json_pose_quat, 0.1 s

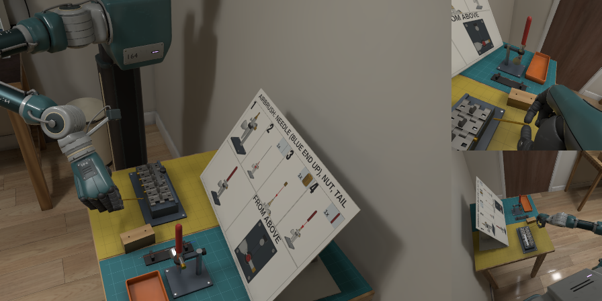R 545 -244 60, 9 34 -93, 98 -20 2, 0, tips 17 36 106, 19 54 108, 7 43 70, -10 41 63, -21 40 56. Camera 1161 -407 703, -64 47 -61, 55 83 7
{"arm": {"position": [0.545, -0.244, 0.060], "rotation": [0.107, -0.761, -0.623, -0.146], "gripper": 0.000, "thumb": [0.017, 0.036, 0.106], "index": [0.019, 0.054, 0.108], "middle": [0.007, 0.043, 0.070], "ring": [-0.010, 0.041, 0.063], "little": [-0.021, 0.040, 0.056]}}

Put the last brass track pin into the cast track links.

{"arm": {"position": [0.535, -0.242, 0.040], "rotation": [0.170, -0.755, -0.594, -0.221], "thumb": [0.017, 0.038, 0.105], "index": [0.019, 0.052, 0.107], "middle": [0.007, 0.043, 0.071], "ring": [-0.010, 0.041, 0.062], "little": [-0.021, 0.039, 0.057]}}
